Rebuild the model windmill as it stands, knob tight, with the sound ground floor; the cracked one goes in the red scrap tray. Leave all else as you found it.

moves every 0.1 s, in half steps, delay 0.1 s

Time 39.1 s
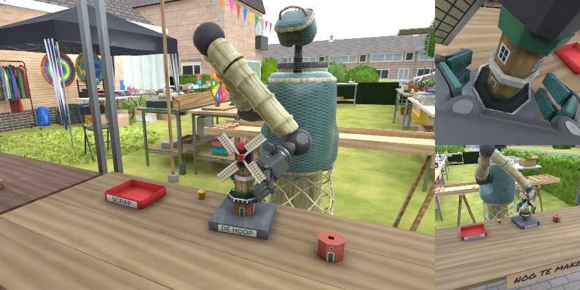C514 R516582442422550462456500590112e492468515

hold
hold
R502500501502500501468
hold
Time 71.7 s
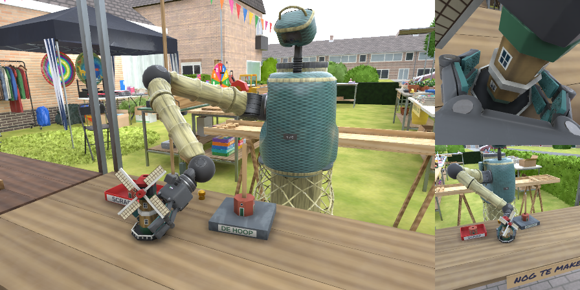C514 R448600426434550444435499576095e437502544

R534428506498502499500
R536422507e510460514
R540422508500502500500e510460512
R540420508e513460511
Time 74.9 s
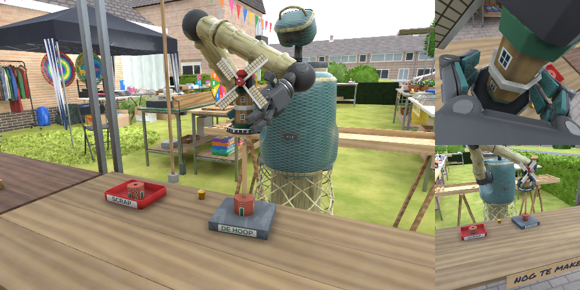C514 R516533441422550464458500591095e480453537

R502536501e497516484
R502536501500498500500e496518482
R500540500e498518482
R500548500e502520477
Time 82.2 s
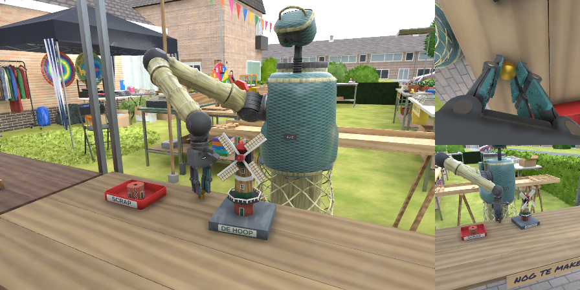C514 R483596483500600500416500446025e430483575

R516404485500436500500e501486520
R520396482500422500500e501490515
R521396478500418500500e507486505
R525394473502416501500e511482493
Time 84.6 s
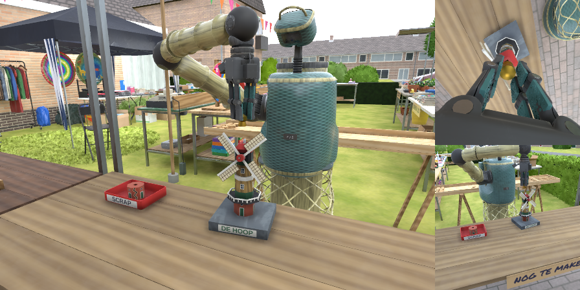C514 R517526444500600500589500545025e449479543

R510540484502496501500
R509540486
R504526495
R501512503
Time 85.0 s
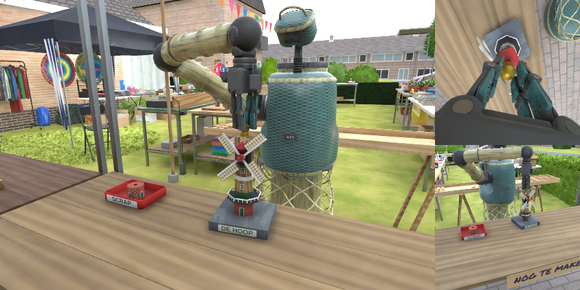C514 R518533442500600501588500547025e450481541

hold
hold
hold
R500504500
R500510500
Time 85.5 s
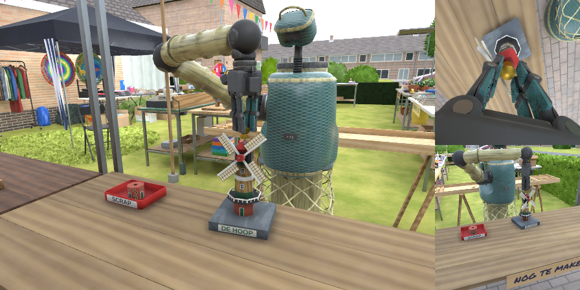C514 R518534442500600500588500547025e449482541

R501514498
R501514498500506500500
R501508498500538500500e499496502
R501504498498576499500e504484506
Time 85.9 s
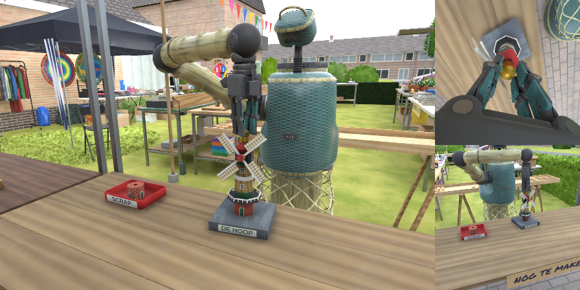C514 R518537442500600501589499545025e449482540

R501504498498596499500
R501504498500604500500e515468512
R501504498500606500500
R501504498500606500500e517466511
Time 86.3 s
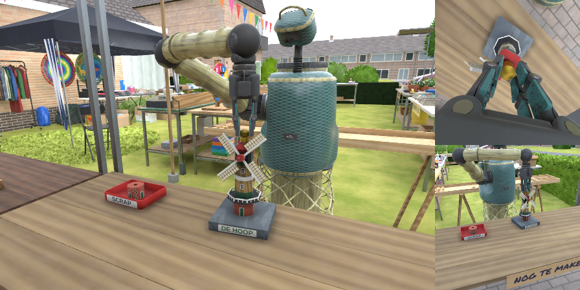C514 R518537442500600500598500481025e451477542

R501504498500606500500
R501504498500608500500e524462511
R501504498500610500500
R501504496500610500500e528458510
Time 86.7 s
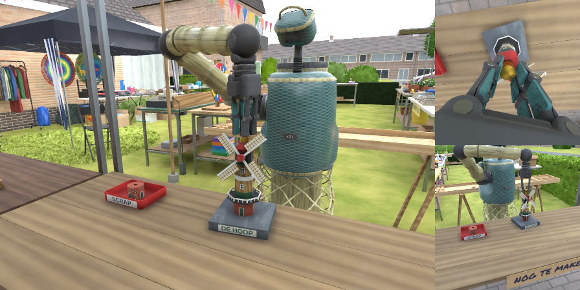C514 R518537442500600500554500416025e456468545

R501504496500610500500
R501504496500610500500e535456509
R501504496500612500500
R501504496502614501500e545454510
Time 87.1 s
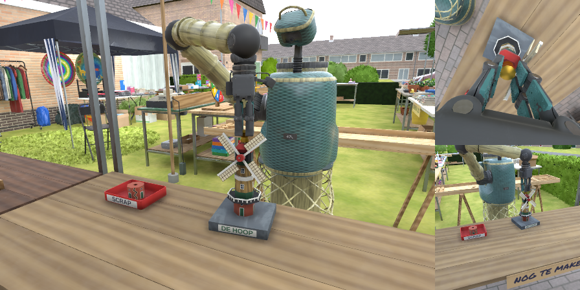C514 R518537442500600500475500403025e462459547

R501504496502614501500
R500504496500616500500e554452509
R500504496500616500500
R500504496500616500500e566450507
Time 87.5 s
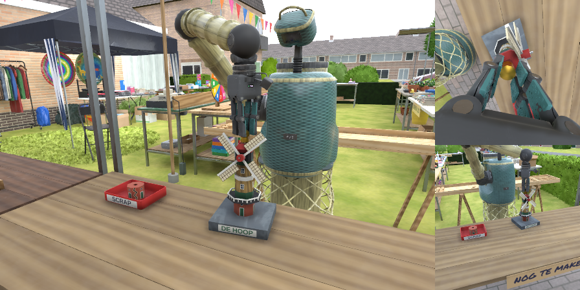C514 R518537443501600500410501456025e473449550

R500504496502616501500
R500504496502616501500e575454504
R500504496500616500500
R499504497499616502500e587460502
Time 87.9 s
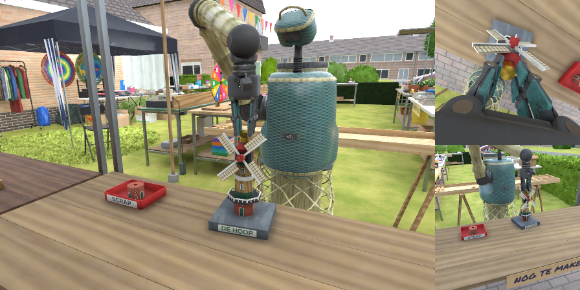C514 R518537443501600501409501541025e488438551

R499504497501616503500
R499504497500616500500
R499504497499616502500e600472494
R499504497501616503500
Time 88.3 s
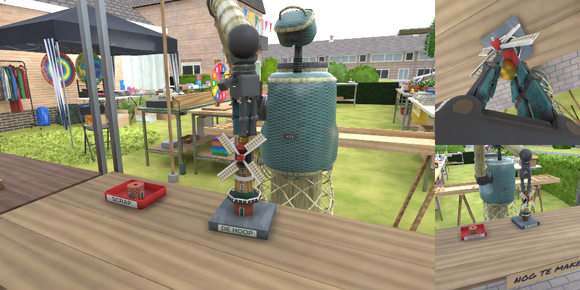C514 R518537443502600500473500596025e507430552

R499504497502616501500
R499504497502616501500e607490486
R499506497501616503500
R497506497502616501500e608504480
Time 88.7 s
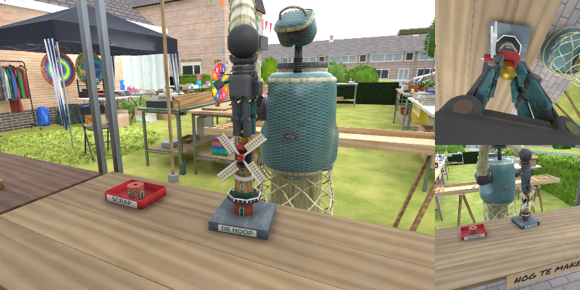C514 R518537443502600500557499582025e528426550

R497506497502612501500
R497506497502600501500e586514480
R497506497501582503500e542510490
R497506497501546503500
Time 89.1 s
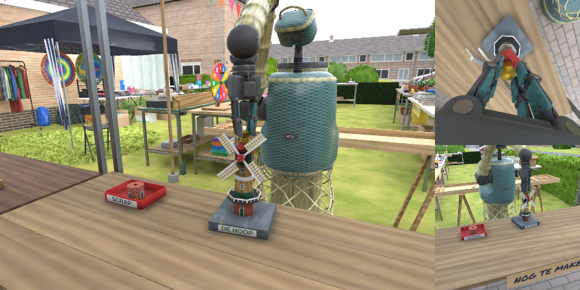C514 R518537443501600500599499514025e549428547

hold
R497506497499502502500
hold
R497506497499500502510
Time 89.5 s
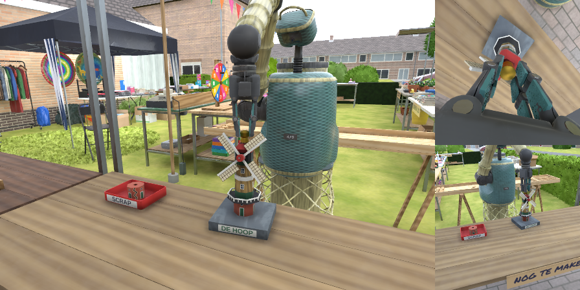C514 R518537443501600500600499493025e550428546

hold
hold
hold
R503494503500490500500
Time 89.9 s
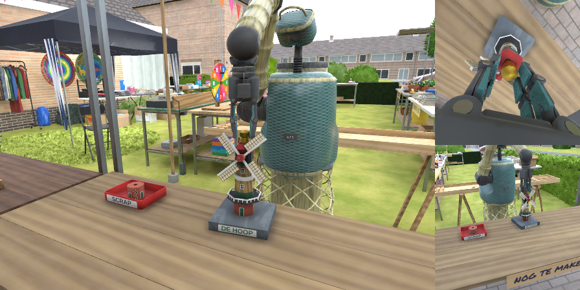C514 R517538442500600500600500493035e551429546

R502486501500458500500e458488515
R502478501500422500500e428484522
R501480503500400500500e408486524
R502486501500390500500e401494521
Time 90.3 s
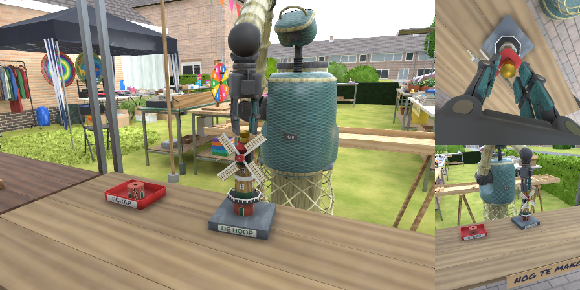C514 R518536442500600500597500525035e543426549

R503494499500386500500e396502515
R501498498500386500500
R500498500500384500500e397516507
R502498501500384500500
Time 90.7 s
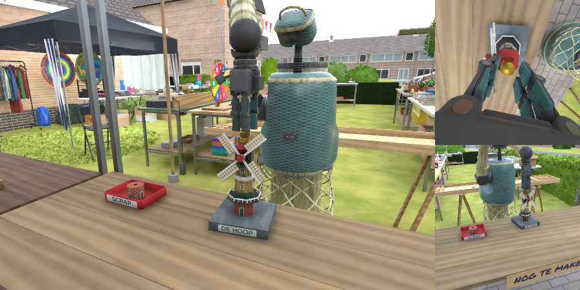C514 R518534442500600500545500589035e521426552

R500500500500386500500e401526502
R501500498500386500500
R500500500500386500500e409538498
R502500501500386500500
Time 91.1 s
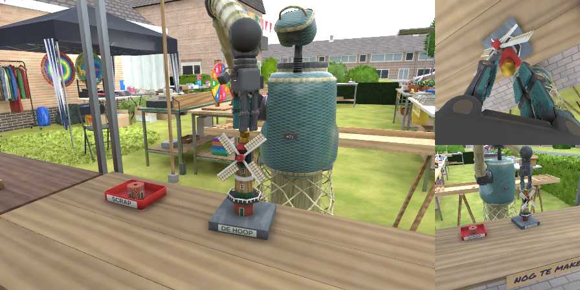C514 R518533442500600500460500591035e500432553

R502500501500386500500e417544493
R503500499500384500500
R500502500500384500500
R500502500500386500500e434552488
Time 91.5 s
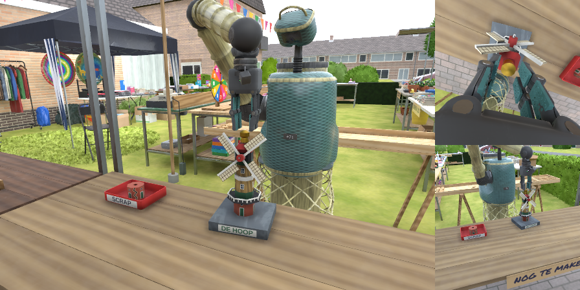C514 R518533442500600500404500527035e482441552

R502500501500386500500
R500500500500386500500e445550486
R502500501500386500500
R502500501500388500500e456548486
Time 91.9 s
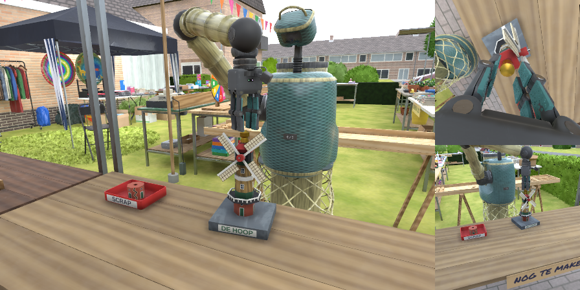C514 R518533442500600500417500444035e469452549

R502500501500390500500
R501500498500392500500e464548487
R503500499500390500500
R500502500500390500500e471544487
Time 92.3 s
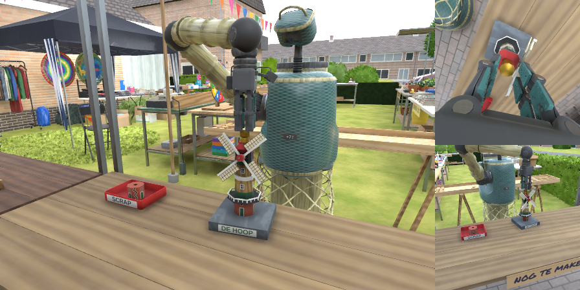C514 R518533442500600500487500401035e460462547

R502500501500392500500
R500500500500394500500e474540488
R502500501500396500500
R502502501500396500500e479540488
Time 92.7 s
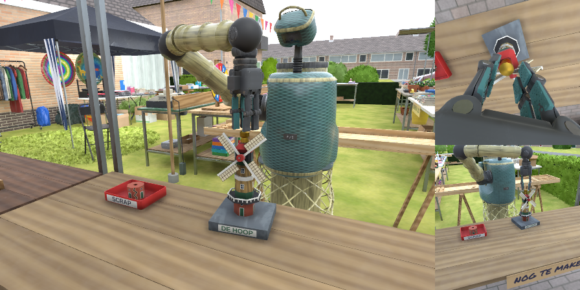C514 R518533442500600500556500417035e454471544

R502502501498394499500
R500504500500396500500e483538489
R500508500499398502500
R503514499500400500500e485538488
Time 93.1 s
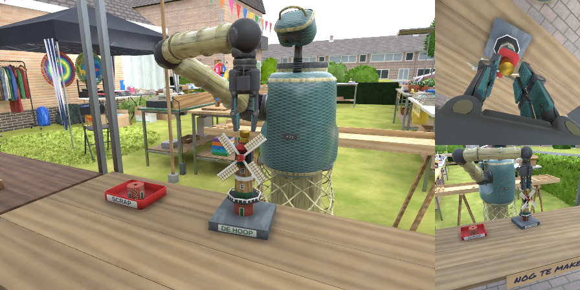C514 R518534442501600500600500492035e450479541

R503516499500416500500e485536488
R500510500500454500500
hold
hold
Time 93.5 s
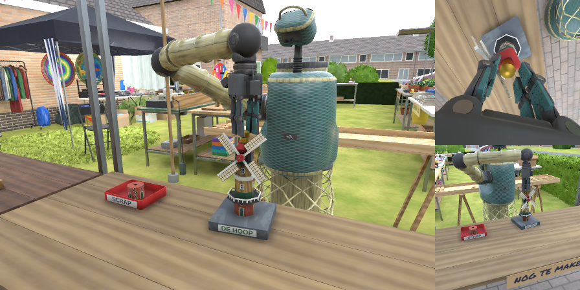C514 R518536442500600500588500548035e448486539

hold
R497502501
R499500504500500500480
R499500502
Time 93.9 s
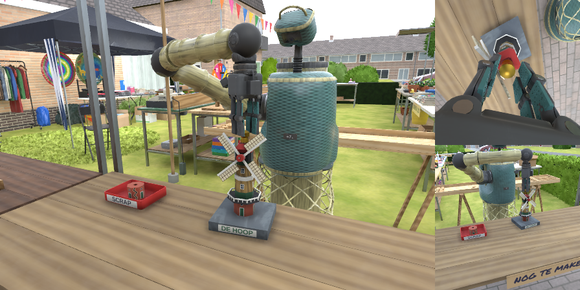C514 R518537442500600500588499548035e447486539

hold
R502500501
R502500501500506500500
R502500501500540500500
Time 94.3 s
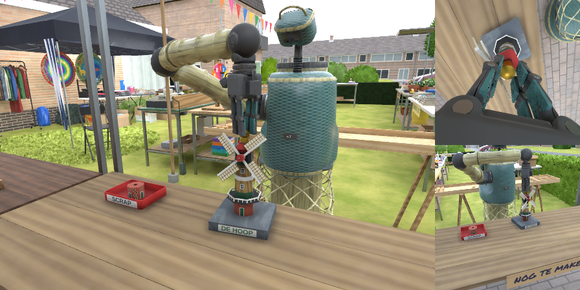C514 R518536442500600500588500548025e447486540

R502500501500576500500e508478507
R502500501500596500500
R502500501500604500500e514470509
R502500501500606500500
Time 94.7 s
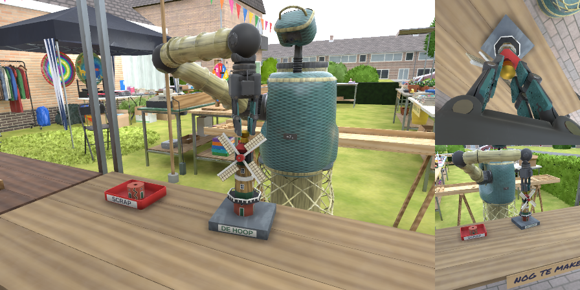C514 R518537442500600500600500502025e449481541

R502500501501604498500e517466511
R502500501501604498500
R502500501501606498500e520464509
R502500501500606500500
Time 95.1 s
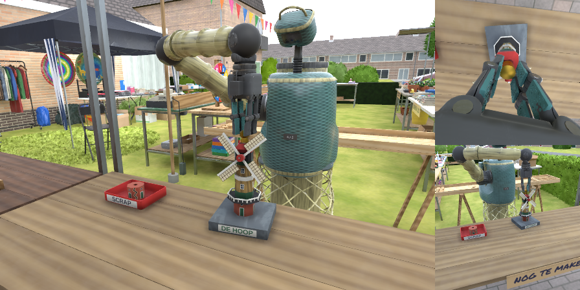C514 R518537442500600500571500430025e453473544

R502500501500608500500e523462508
R502500501500610500500
R502500501501610498500e530458511
R502500501501610498500
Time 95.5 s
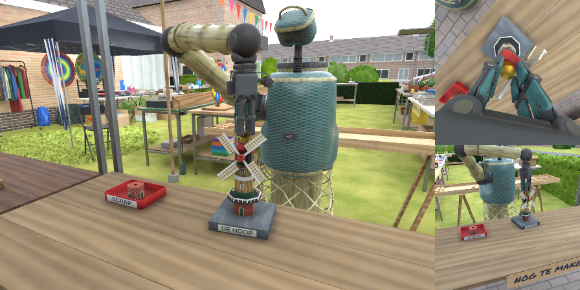C514 R518537442500600500497500400025e458465546

R502500501502608501500e537458509
R502500501502610501500
R502500501503612499500e545454510
R502500501501614498500
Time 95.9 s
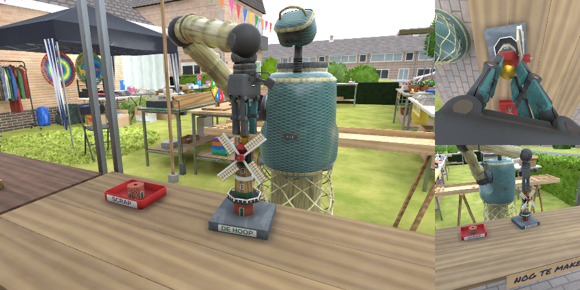C514 R518537442500600500431500427025e466455549

R502500501503616499500e554452509
R502500501502616501500
R502500501502614501500e564454506
R502500501502614501500
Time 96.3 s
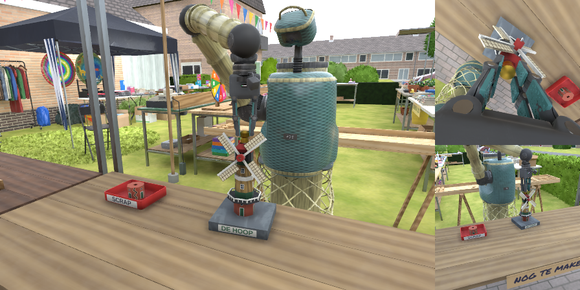C514 R518537443500600500401500517025e478444551

R502500501500616500500e577456505
R502500501500616500500
R502500501502614501500
R503500499502614501500e592466498
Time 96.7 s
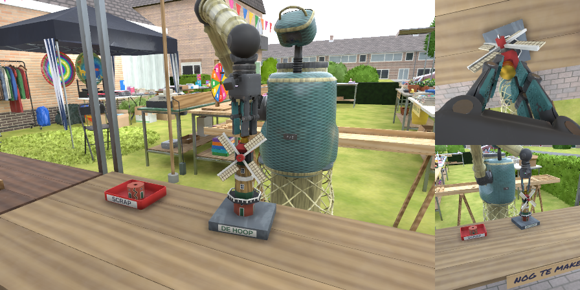C514 R518537443501600500450501587025e494435552

R503500499502616501500
R501500498502616501500e598476494
R501500498502616501500
R501500498502614501500
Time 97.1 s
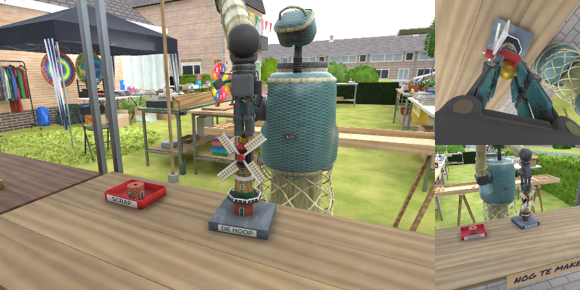C514 R518537443501600500535500594025e514428552

R501500498502614501500e605494487
R501500498502614501500
R501500498502606501500e595504484
R501500498502588501500
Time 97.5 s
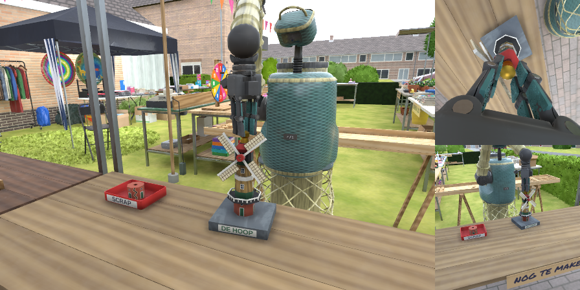C514 R518537443501600500594499533025e537426549

R501500498499550502500
R501500498499516502500
hold
hold
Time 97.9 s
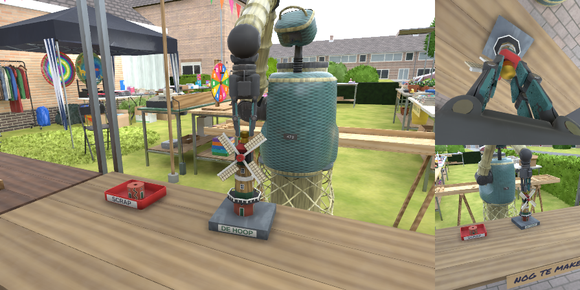C514 R518537443501600500600499491025e548427547

R501500498500498500510
hold
hold
R502500501501498503500
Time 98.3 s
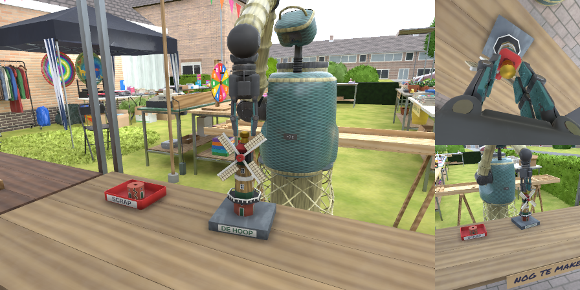C514 R518537442501600500600499491035e548427547

R502498501501490503500
R502492501500456500500
R499484502500420500500e425488519
R497484501500398500500e403490522
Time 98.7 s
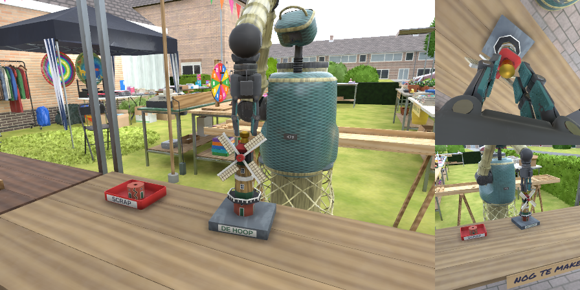C514 R518536442500600500600500506035e545427548

R500490500500388500500e396498517
R501496498500386500500e395506513
R500498500500386500500
R500500500500384500500e397518507
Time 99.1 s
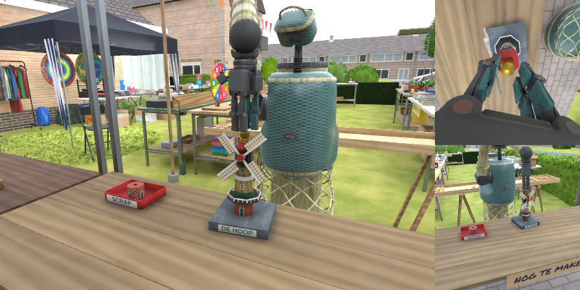C514 R518534442500600500564500577035e523426552

R500500500500384500500
R500500500500386500500e401530502
R502500501500386500500
R502500501500384500500
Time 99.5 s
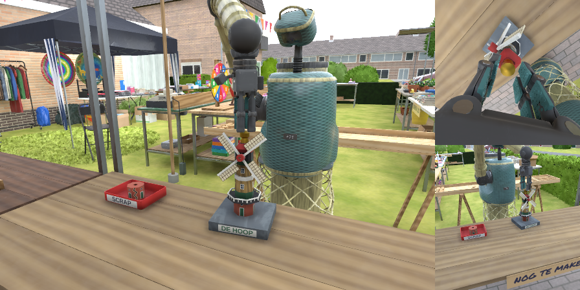C514 R518534442500600500481500598035e502431553

R500500500500386500500e415544494
R500500500500386500500
R500500500500386500500e424548491
R502500501500384500500
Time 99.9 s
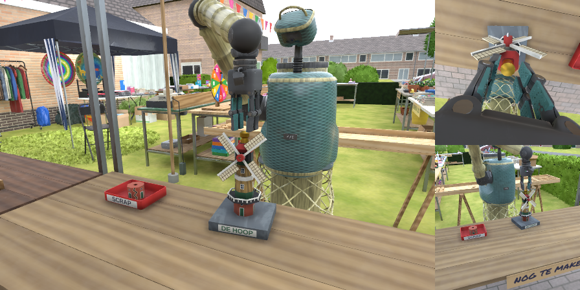C514 R518534442500600500412500548035e484440552

R502500501500384500500e438550488
R500500500500384500500
R500500500500384500500e447552487
R502500501500388500500
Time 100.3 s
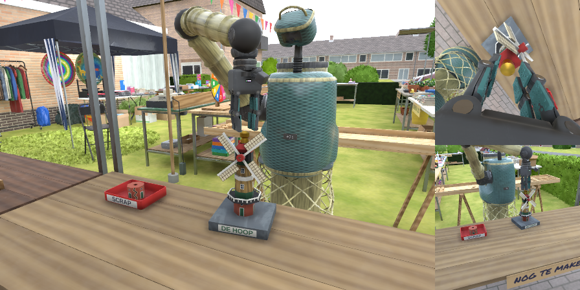C514 R518534442500600500407500463035e470451550

R502502501500390500500e458548487
R500500500499390502500
R500500500499390502500e466546488
R502500501500390500500
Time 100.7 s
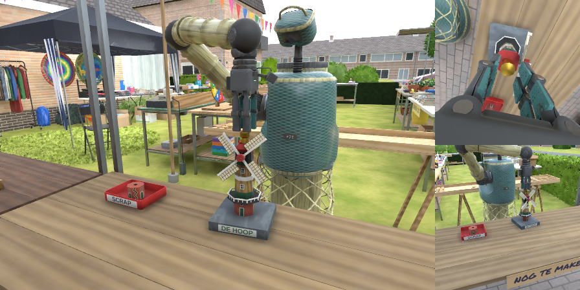C514 R518534443500600500457500410035e461461547

R503502499500390500500e471544485
R501500498500392500500
R500500500500394500500e477540487
R502500501500394500500
